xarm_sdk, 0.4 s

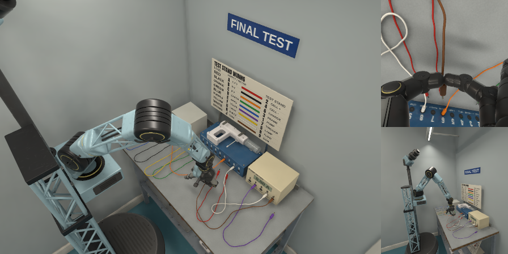R 533 -301 97, 13 9 -99, -27 96 5, 0, tips 0 -12 158, 30 109 170, 0 8 161, -30 102 173. Camera -34 -911 1326, 45 56 -69, 76 -65 -4
arm.set_servo_cartesian([533.4, -301.2, 96.6, 177.1, 8.8, -164.5])
arm.set_gripper_position(0)
arm.move_thumb(0.0, -12.5, 158.2)
arm.move_index(30.3, 109.0, 169.6)
arm.move_middle(0.0, 8.0, 160.7)
arm.move_ring(-30.3, 102.1, 173.0)

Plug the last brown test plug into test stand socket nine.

arm.set_servo_cartesian([565.9, -362.5, 96.2, 178.8, 4.7, -172.8])
arm.move_thumb(0.0, -6.7, 154.3)
arm.move_index(30.3, 108.5, 170.0)
arm.move_middle(0.0, -1.5, 155.3)
arm.move_ring(-30.3, 101.7, 173.2)
